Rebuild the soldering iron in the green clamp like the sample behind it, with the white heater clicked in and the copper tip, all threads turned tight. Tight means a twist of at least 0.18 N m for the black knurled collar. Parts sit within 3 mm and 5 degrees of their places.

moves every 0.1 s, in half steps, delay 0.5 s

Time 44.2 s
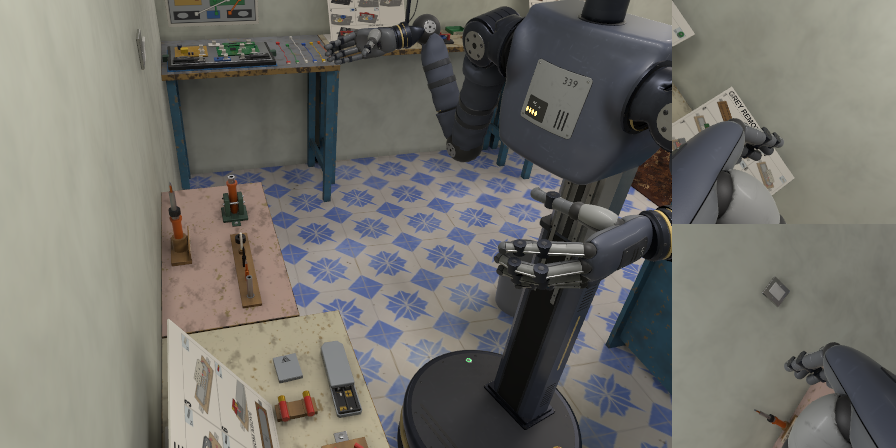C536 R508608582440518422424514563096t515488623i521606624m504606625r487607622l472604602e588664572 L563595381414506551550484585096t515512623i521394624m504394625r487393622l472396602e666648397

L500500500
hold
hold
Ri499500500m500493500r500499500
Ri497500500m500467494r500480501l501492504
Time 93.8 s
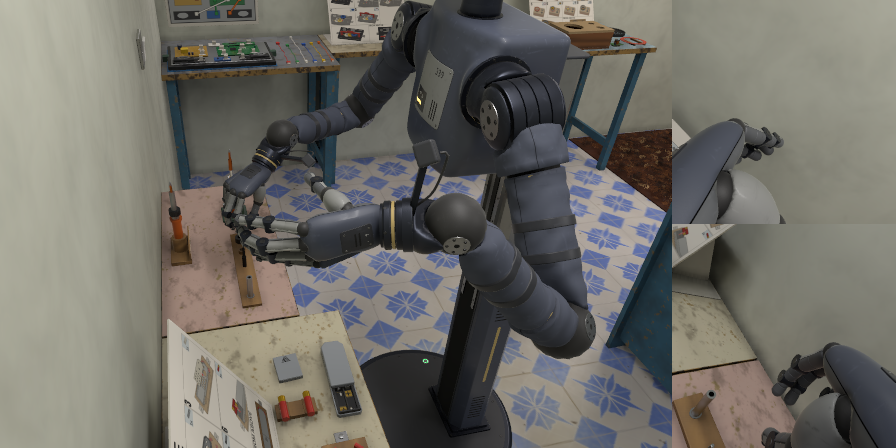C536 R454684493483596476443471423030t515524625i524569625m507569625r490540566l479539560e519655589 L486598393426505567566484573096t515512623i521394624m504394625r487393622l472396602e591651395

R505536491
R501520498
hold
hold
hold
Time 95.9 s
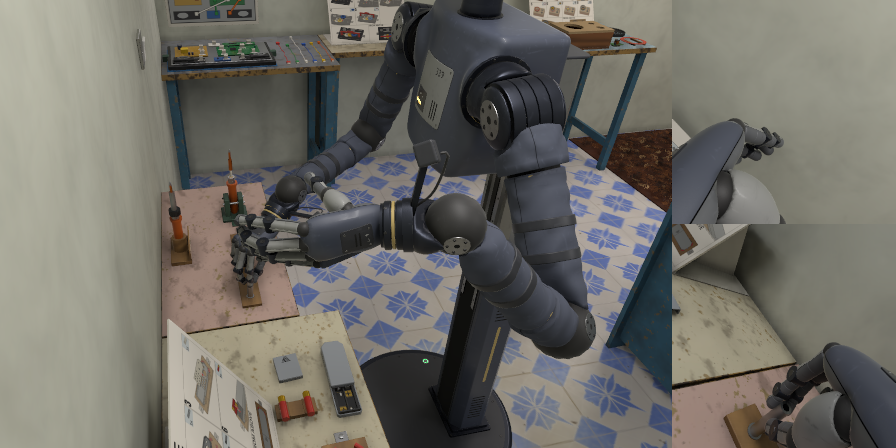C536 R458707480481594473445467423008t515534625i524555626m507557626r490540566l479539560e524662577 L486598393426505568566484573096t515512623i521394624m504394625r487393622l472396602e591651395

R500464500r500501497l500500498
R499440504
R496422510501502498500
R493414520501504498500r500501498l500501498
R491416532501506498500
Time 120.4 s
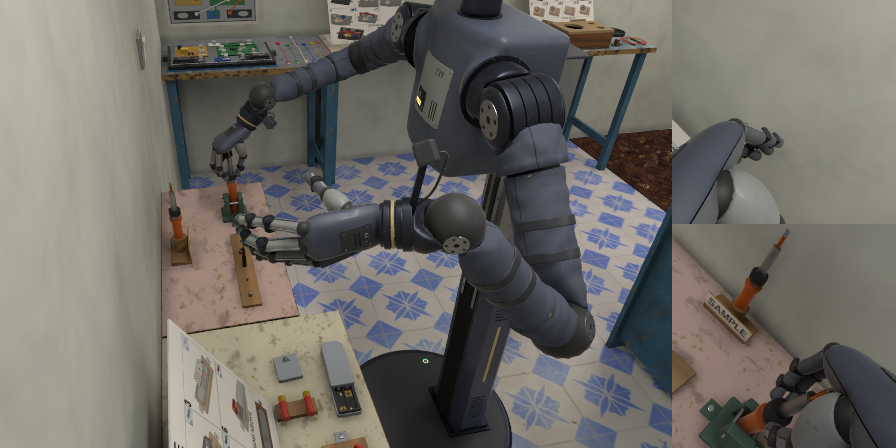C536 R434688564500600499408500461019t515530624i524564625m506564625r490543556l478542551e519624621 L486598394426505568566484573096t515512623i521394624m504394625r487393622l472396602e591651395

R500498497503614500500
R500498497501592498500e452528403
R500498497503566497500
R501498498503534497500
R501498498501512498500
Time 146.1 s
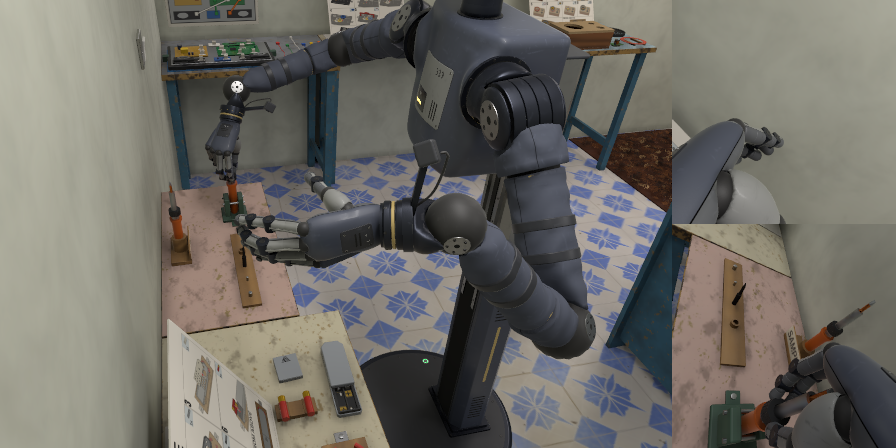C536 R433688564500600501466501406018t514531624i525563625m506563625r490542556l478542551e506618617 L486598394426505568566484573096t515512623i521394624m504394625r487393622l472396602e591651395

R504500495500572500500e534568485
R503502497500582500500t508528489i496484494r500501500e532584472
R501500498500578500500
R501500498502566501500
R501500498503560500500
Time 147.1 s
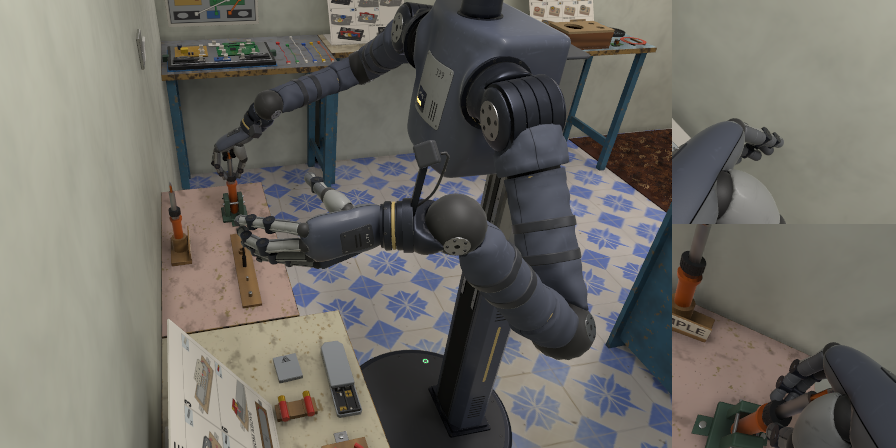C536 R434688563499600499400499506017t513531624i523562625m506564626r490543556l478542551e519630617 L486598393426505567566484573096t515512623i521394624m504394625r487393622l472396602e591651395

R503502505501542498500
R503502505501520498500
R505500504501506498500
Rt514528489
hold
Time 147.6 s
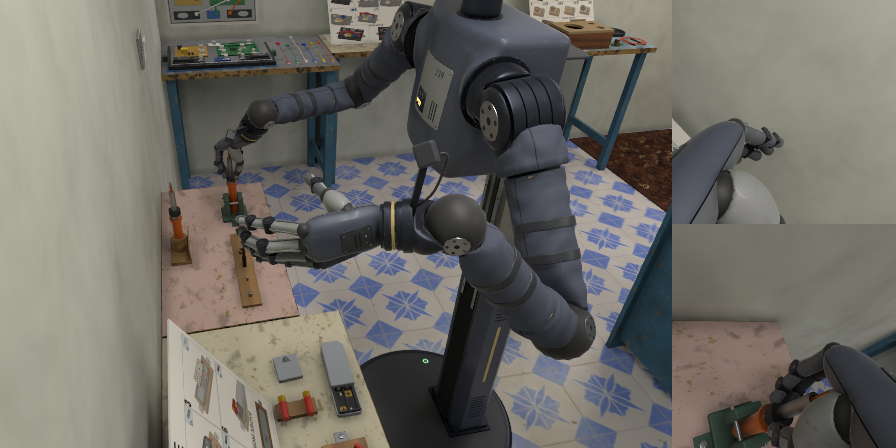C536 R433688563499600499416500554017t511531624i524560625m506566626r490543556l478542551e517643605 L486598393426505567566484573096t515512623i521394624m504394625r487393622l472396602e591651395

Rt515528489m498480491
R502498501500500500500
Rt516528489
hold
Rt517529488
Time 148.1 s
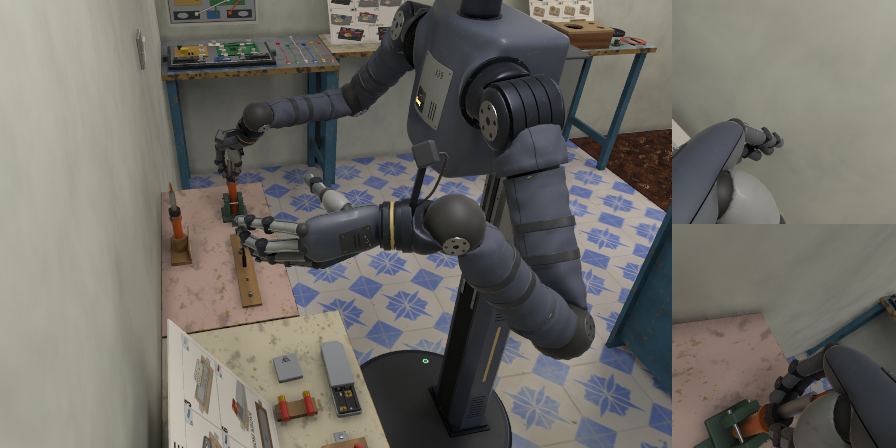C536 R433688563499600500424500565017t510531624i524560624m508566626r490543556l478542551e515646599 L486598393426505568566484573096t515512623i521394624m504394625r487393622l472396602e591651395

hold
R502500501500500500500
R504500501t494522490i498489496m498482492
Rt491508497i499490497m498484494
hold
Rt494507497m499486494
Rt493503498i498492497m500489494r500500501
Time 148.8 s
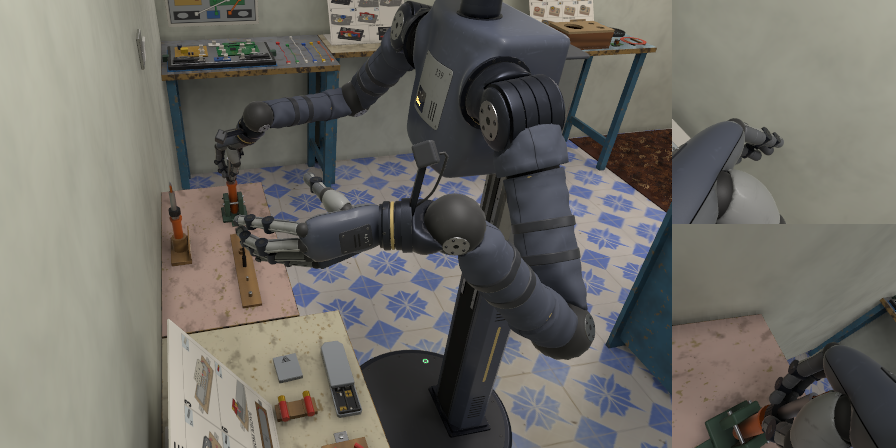C536 R433688563499600500423499564009t525538622i523558624m507565626r490543556l478542551e515646599 L486598393426505568566484573096t515512623i521394624m504394625r487393622l472396602e591651395

Rt493490503i499501500m501497498r500499504l501498502
Rt491476506i500511502m501507500r500498508l501497505
Rt490472506i501513502m500509500r500498507l500499505
Rt489469507m500509500l500499504
Rt487472505m500505500r500500502
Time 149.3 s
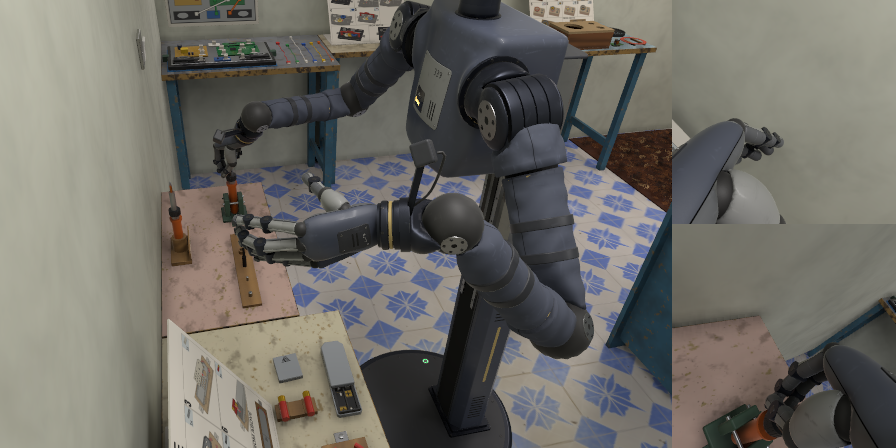C536 R432688563498600500424499565000t528551618i523557624m505560625r490543556l478542551e515646599 L485598394426505568566484573096t515512623i521394624m504394625r487393622l472396602e591651395

Rt492490501i500500499m500501500r500500502l500500502
Rt497502500
Rt501507500l501500502
Rt502506500
Rt501504500l500500501
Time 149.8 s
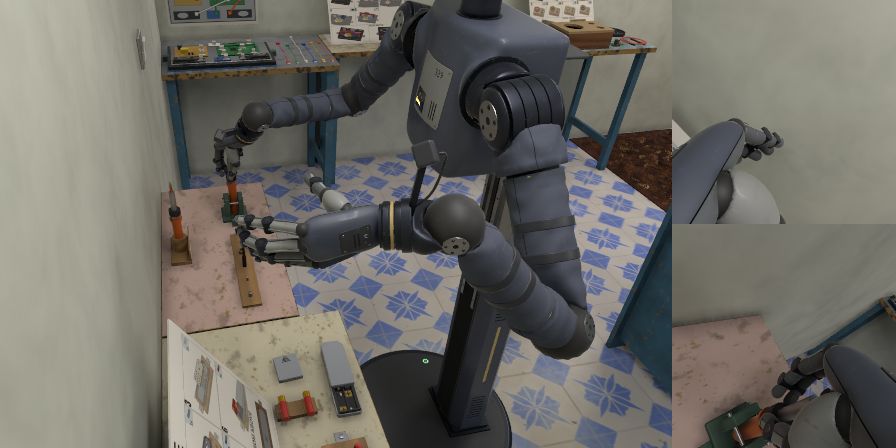C536 R433687563499600500424499565026t520528623i523569626m506568625r490540564l478539557e515646599 L486598393426505568566484573096t515512623i521394624m504394625r487393622l472396602e591651395

hold
hold
R499498502t500498500i500502500m500502500
R500486503501502498500t500490500i500510500m500510500
R505468504t500482500i500518500m500518500
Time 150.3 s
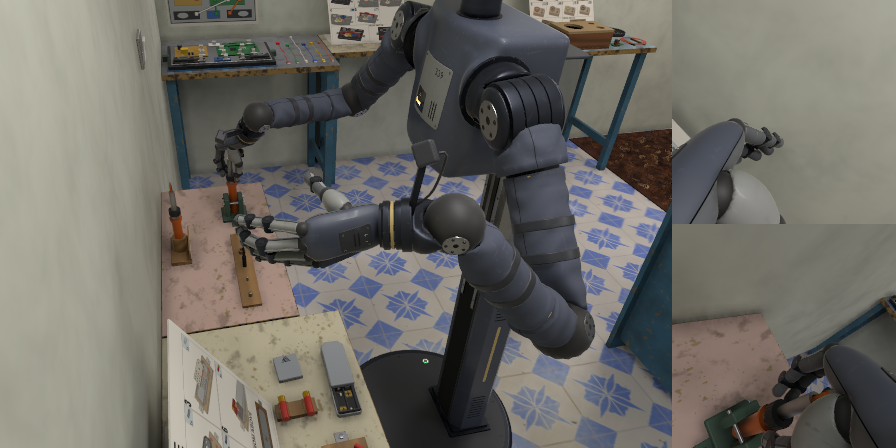C536 R433688563499600500423499564032t515523624i523569625m506569625r490540566l479539559e515646600 L486598394426505568566484573096t515512623i521394624m504394625r487393622l472396602e591651395

R503442503501502498500t500484500
R502422501m500509500
R500412500
R500408503500498500500
R503416515502492504500e485466527
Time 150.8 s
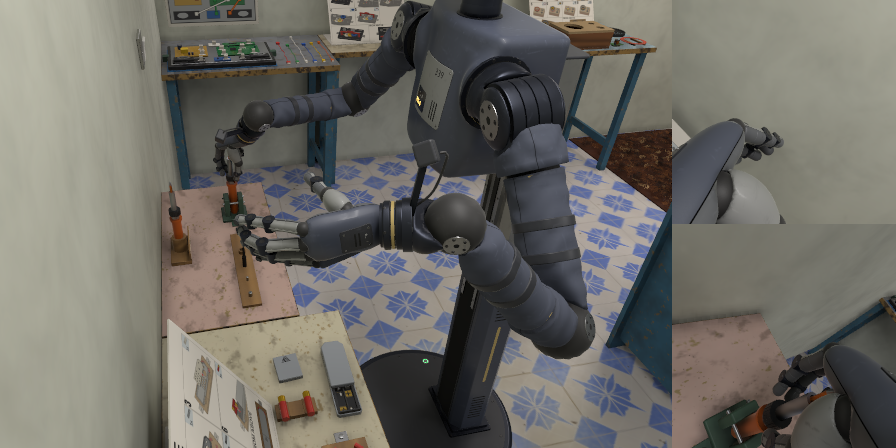C536 R433687563499600500424499565036t515522624i523572625m506573625r490540566l478539560e515646600 L486598394426505568566484573096t515512623i521394624m504394625r487393622l472396602e591651395

R505428531503484508500
R510452546506476511500
R514472554508472515500
R514484557508470515500
R513488556508470515500
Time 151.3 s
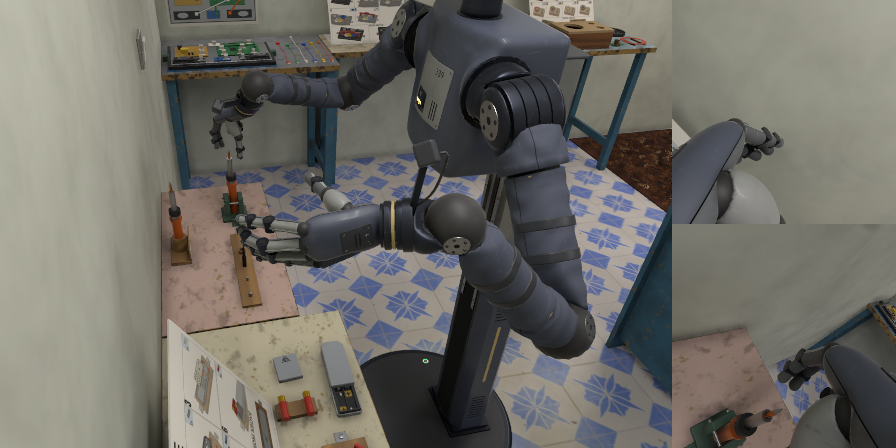C536 R434666563499600500424499565067t515506624i523587625m506588625r490540566l478539560e509642601 L486598393426505567566484573096t515512623i521394624m504394625r487393622l472396602e591651395

R511490552507472517500
R510492543507474514500
R508494531505480510500
R506496521505488507500e535486512
Re518492507
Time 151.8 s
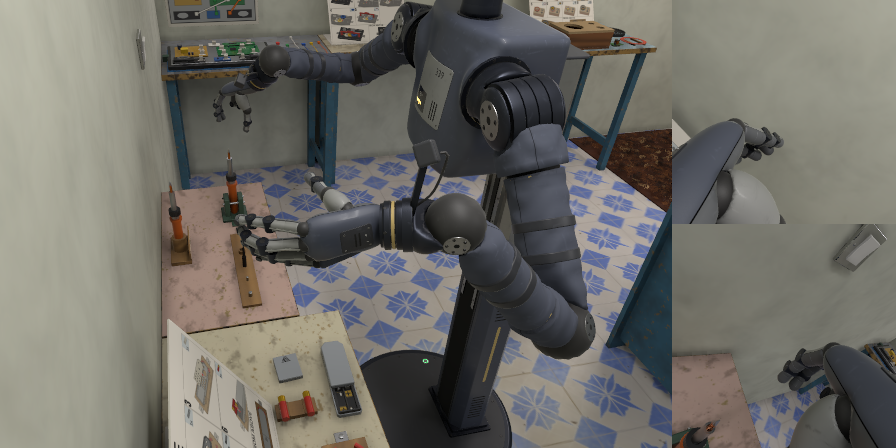C536 R436654576488599505413487547067t515506624i523587625m506588625r490540566l478539560e519629618 L486598394426505568566484573096t515512623i521394624m504394625r487393622l472396602e591651395

R499500504
R499500502500500500500
hold
hold
hold
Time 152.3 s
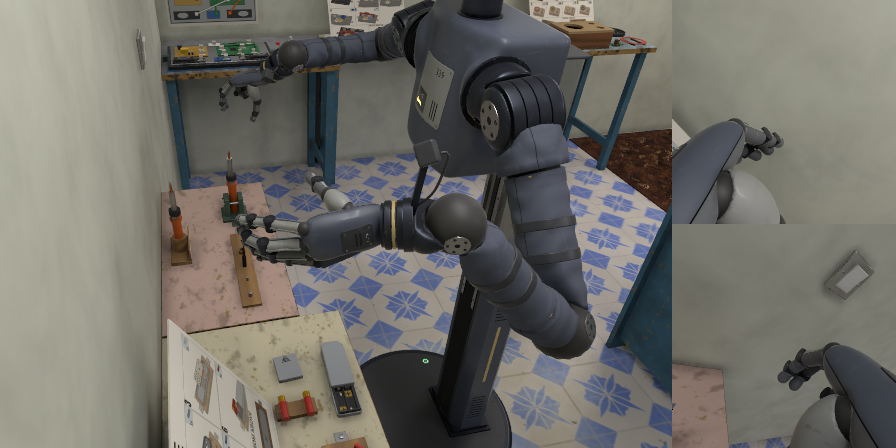C536 R438652586476597507407475527067t515506624i523587625m506588625r490540566l478539560e535617628 L486598394426505568566484573096t515512623i521394624m504394625r487393622l472396602e591651395

hold
hold
hold
hold
hold
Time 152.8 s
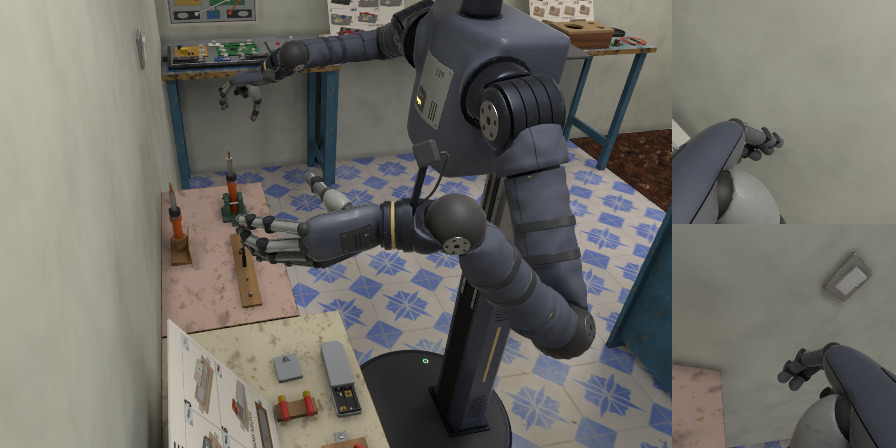C536 R438652586475597507407474526067t515506624i523587625m506588625r490540566l478539560e536617628 L486598393426505568566484573096t515512623i521394624m504394625r487393622l472396602e591651395

hold
hold
hold
hold
hold
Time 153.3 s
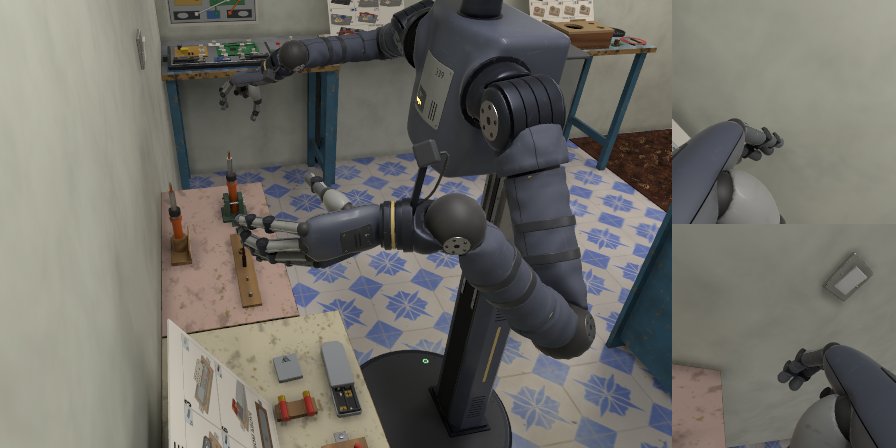C536 R438652586475597507407474526067t515506624i523587625m506588625r490540566l478539560e536617628 L486598393426505568566484573096t515512623i521394624m504394625r487393622l472396602e591651395

done
